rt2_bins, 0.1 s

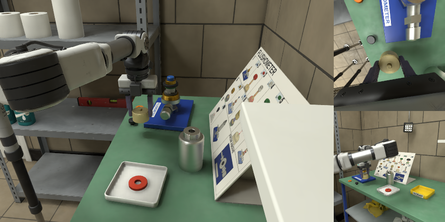R 620 154 85, 1 0 -100, 100 0 1, 53. Base. Camera 786 -557 477, -10 88 -47, 99 11 -1

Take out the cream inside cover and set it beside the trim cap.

0 127 126 116 128 128 128 158 128 128 128
